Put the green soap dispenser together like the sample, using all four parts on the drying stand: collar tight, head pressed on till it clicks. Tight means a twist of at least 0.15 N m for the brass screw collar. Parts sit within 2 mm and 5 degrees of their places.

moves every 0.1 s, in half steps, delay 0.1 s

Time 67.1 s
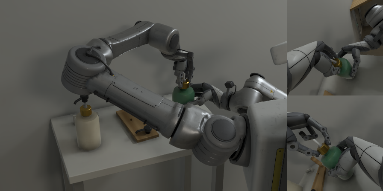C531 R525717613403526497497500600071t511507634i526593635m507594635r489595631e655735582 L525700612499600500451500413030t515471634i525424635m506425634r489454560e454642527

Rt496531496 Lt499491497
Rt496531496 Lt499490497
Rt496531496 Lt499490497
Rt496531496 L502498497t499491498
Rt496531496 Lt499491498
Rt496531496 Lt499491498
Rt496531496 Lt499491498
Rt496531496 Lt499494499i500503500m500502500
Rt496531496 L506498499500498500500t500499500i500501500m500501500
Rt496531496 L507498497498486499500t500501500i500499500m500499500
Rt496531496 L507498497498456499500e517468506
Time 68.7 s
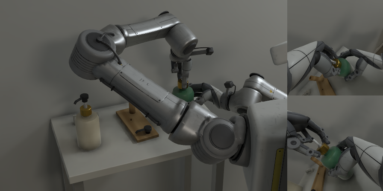C531 R524717613403526497497500600071t511507634i525593635m507594635r489595631e655735582 L525700612501600499513499401036t515473633i526421635m506421635r489454560e462631533

Rt496531496 L503494499501382503500t500497500i500504500m500504500
Rt496531496 L502494501499388504500t501496500i500504500e596466580
Rt496531496 L502496501499406504500t501496500i500504500m501500500e552522584
Rt496531496 L501498498499422504500i500504500m500499500e507582588
Rt496531496 L496498495499446502500t500501500i499500500m500501500e486592569
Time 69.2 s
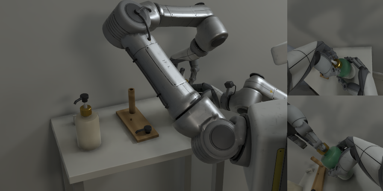C531 R525717613403526497497500600071t511507634i525593635m507594635r489595631e655735582 L525699612501600500589499455033t515473634i526423635m507423635r489457571e482622551

Rt496531496 Lt500497499i499501499m500503499r500500499
Rt496531496 L502498497499512502500t500492498i499503499m500505499r500500497
Rt496531496 L506498499501552503500t501489497i500505499m500505498e489472466
Rt496531496 L504498498502582501500t500490498m500504499r500500497e474454433
Rt496531496 L501496496501602498500t500491498i500505499m500504499r500500497e456464414
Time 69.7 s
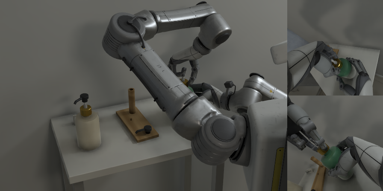C531 R524717613403526497497500600071t511507634i525593635m507594635r489595631e655735582 L525699612500600499592500461031t515471634i525424635m507425635r489457569e478631556

Rt496531496 L499496497500610500500t500491498r500500497e437492411
Rt496531496 L501498498501614498500t500491498r500500497
Rt496531496 L502498497501614498500t500491498i499505499r500499497e427538421
Rt496531496 L502498497501612498500t500491498r500499497e439538429
Rt496531496 L502498497502594497500t500491498m500505499r500499497
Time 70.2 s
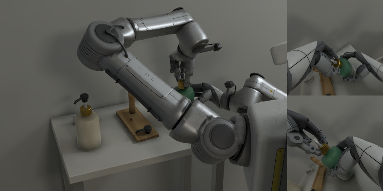C531 R525717613404526497497500600070t511507634i525593635m507594635r489595631e655735582 L525699612499600499520499402030t515471634i525424635m507425634r489456564e463630534

Rt496531496 L501496498502560497500t500491498r500499498
Rt496531496 L501498498499536497500t500491498
Rt496531496 L504498498499526497500t500491498r500498499
Rt496531496 L504498498499524497500t499494499i500503500m500503499
Rt496531496 L502498497501524498500t499493499i500504500
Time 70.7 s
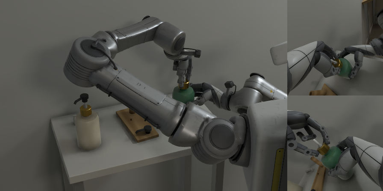C531 R525717613403526497497500600070t511507634i526593635m507594635r489595631e655735582 L525699612499600500466499406030t515471634i525424635m506425635r489454561e456636527

Rt496531496 L504498498500524500500t500492498e487530506
Rt496531496 L504498498500516500500t500496499i500502499m500502499
Rt496531496 Lt500500499i500499500m501500500
Rt496531496 L502498497500478500500m500499500
Rt496531496 L505498496500444500500t500501500i500498500e519466508
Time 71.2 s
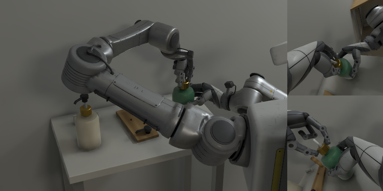C531 R525717613403526497497500600070t511507634i526593635m507594635r489595631e655735582 L525699612500600500451500413032t515472634i526424635m506425635r489453560e454641527

Rt496531496 L505498496500416500500m500499500e542438520
Rt496531496 L504496498500398500500t500502501i500498500m500499500
Rt496531496 L500496500501388503500t499505500i500495500m500496500r500501501
Rt496531496 L499496502501386503500t499505500i500496500m500495500r500502505e591428569
Rt496531496r501495500 L502496501501384503500t501497500i500504500m500499500r500503511
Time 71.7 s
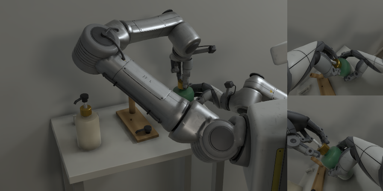C531 R524717613403526497497500600070t511507634i525593635m507594635r489595631e655735582 L525700612502600499521499402038t514475634i526421635m506421635r489454560e464627533

Rt496531496 L502496501499382504500t501495500i500505500m500499500e607452582
Rt496531496 L503496499501394506500i500505500e573500586
Rt496531496 L503498499501414506500t501497500i500499500e523558589
Rt496531496 L497500498501430503500e489600586
Rt496531496 L495500497499456502500t500498500e485584559
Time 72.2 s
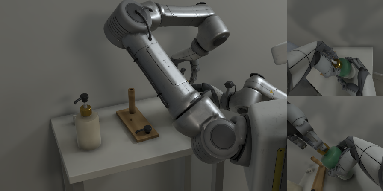C531 R525717613403526497497500600070t511507634i525593635m507594635r490595631e655735582 L525699612501600500591499459035t515472634i526423635m506418635r489457571e482623552

Rt496531496 L499500497499486502500t500501500i500501500
Rt496531496 L504498498501526503500t500496499i500503499m500502499r500500499e496492488
Rt496531496r500495500 L504496498502562501500t500492498i499505499m500504499r500500497e485464454
Rt496531496 L502496497502588501500t501490498i499506499m500505499e469456427
Rt496531496 L499496497500604500500t500491498r500500497e448474416
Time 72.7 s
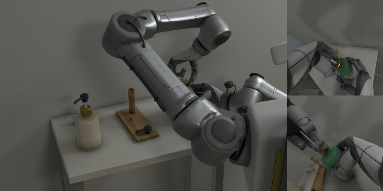C531 R524717613403526497497500600070t511507634i526593635m507594635r490595631e655735582 L525700612500600499590500457033t515471634i526424635m506420634r489457570e478630555

Rt496531496 L499496497501612498500t500491498m500502500r500500497e432500410
Rt496531496 L499496497501614498500t500491498i500506499m500502500r500500497
Rt496531496 L501496496501614498500t500491498r500500497e429540422
Rt496531496 L502498497501610498500t500491498r500499497
Rt496531496 L501496498502586497500t500491498i499506499m500503499r500499497e460534455
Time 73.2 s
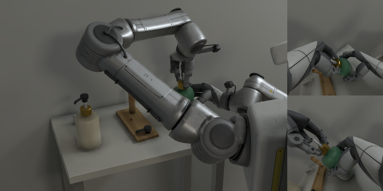C531 R524717613404526497497500600070t511507634i525593635m507594635r489595631e655735582 L525700612499600498514499401030t515470634i526424635m506422634r489456565e462630534

Rt496531496 L500496500502552497500t500491498r500499497
Rt496531496 L502496501502532497500t500491498
Rt496531496 L503496499501526498500t500490498r500499498
Rt496531496 L502498497501524498500t500490498
Rt496531496 L504498498499524497500t500490498r500498499e489522502
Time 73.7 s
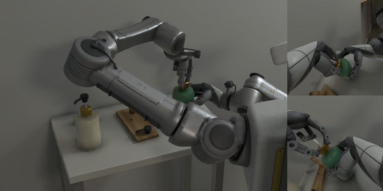C531 R525717613403526497497500600070t511507634i525593635m507594635r489595631e655735582 L525700612499600500465500407030t515470634i526425635m506423634r489455561e456636527

Rt496531496 L504498498501522498500t500490498e485538509
Rt496531496 L501498498500516500500t500490498
Rt496531496 L501498498500506500500t500490497
Rt496531496 Lt500490497
Rt496531496 Lt500490497
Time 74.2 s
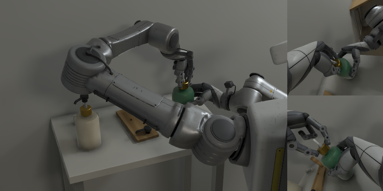C531 R524717613404526497497500600070t511507634i525593635m507594635r489595631e655735582 L525700612500600500450500413030t515470634i526425635m506423634r489453560e454641527

Rt496531496 Lt500492498i500504499m500502500
Rt496531496 L502496497500498500500t500497500i500502500m500501500
Rt496531496 L501496498500492500500t500501500i500499500m500499500
Rt496531496 L504498498500466500500e511480505
Rt496531496 L505500496500436500500i500499500m500499500e527456510
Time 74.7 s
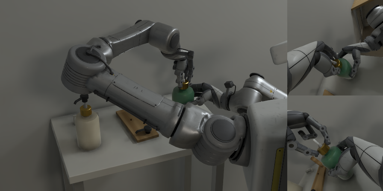C531 R524717613403526497497500600070t511507634i525593635m507594635r489595631e655735582 L525700612500600500455500411032t515472634i526424635m506423634r489453560e454641527

Rt496531496 L504498498500410500500t500500499i500498500m500498500e549428520
Rt496531496 L503496499501396503500t500502500i500497500m500497500
Rt496531496 L500494500501388503500t499506500i500495500m500495500r500501503e580426560
Rt496531496 L502496501501384503500t500502501i500501500m501499501r500504511
Rt496531496 L503498499501384503500t501497500i500505500m501503501e603442579
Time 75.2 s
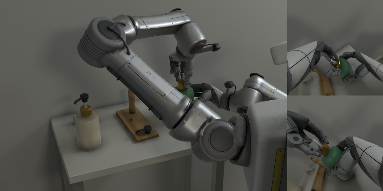C531 R524717613403526497497500600070t511507634i525593635m507594635r489595631e655735582 L525700612502600499537499407040t514476634i526420635m506418634r489454562e466626534

Rt496531496 L501496498499386504500t501496500i500505500e597466582
Rt496531496 L501496498499402504500t501496500i500505500m500505500e556520587
Rt496531496 L501500498499420504500t500501500i500499500m500505500e511574589
Rt496531496 L498502496499438502500m500505500e487600578
Rt496531496 Lt500499500i499502500m500501500e488572547
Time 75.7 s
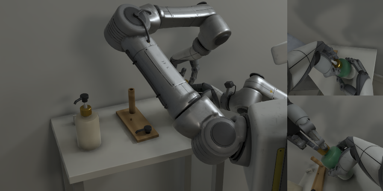C531 R525717613403526497497500600070t511507634i525593635m507594635r489595631e655735582 L525699612501600501595500468033t515473634i526424636m507424636r489457571e481625554

Rt496531496 L501500496499498502500t500494499i499505499m500501499r500499499
Rt496531496 L505498496499538502500t501489498i499507499m499503499r500500497e493480478
Rt496531496 L504498498499570502500t500494499i500504499m500501499r500500497e482456447
Rt496531496 L502496497500596500500t500496499r500500497e465454422
Rt496531496 L502496497501608498500t500495499i500505499m500502499r500500497
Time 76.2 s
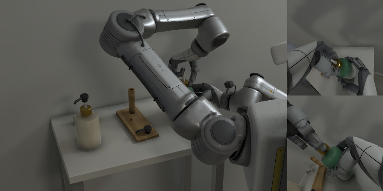C531 R525717613403526497497500600070t511507634i525593635m507594635r489595631e655735582 L525700612500600499578500437031t515472634i526425635m507425635r489457568e476626549

Rt496531496 L502498497501614498500t500493498r500500497e427514411
Rt496531496 L501498496501614498500t500492498i499506499r500499497e427528414
Rt496531496 L502498497501612498500t500491498m500503499r500499497
Rt496531496 L502498497501604498500t500490498i499507498m500504499r500499497e447540442
Rt496531496 L501498498502574497500t500491498
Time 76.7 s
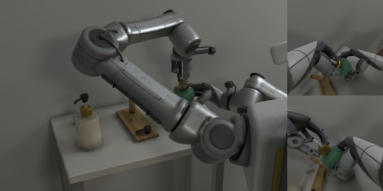C531 R525717612403526497497500600070t511507634i526593635m507594635r489595631e655735582 L525700612498600499498499400030t515471634i526425635m507425635r489456563e461631533

Rt496531496 L501496498502544497500t500491498r500499498
Rt496531496 L504496498499528497500t500490498i499507499
Rt496531496 L504498498499526497500t499494499i500505500m500502500r500498499
Rt496531496 L502498497499526497500t499494499i500505499
Rt496531496 L502498497501524498500t499493499e488526504
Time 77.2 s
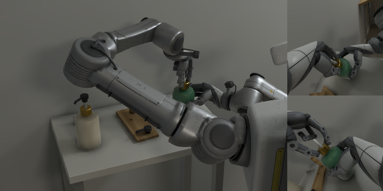C531 R525717612403526497497500600070t511507634i526593635m507594635r489595631e655735582 L525700612500600500459500409031t515472634i526425636m507425635r489453561e456637527

Rt496531496 L502498497500520500500t500495499i499504499m500501499e486534507
Rt496531496 Lt500498500i500501500m500500499
Rt496531496 L502498497500490500500t500500499i500499501m500499500r500501500
Rt496531496 L505498496500458500500t500501500i500499500e514474504
Rt496531496 L505498496500426500500t500501500i500499500m500499500e535444513
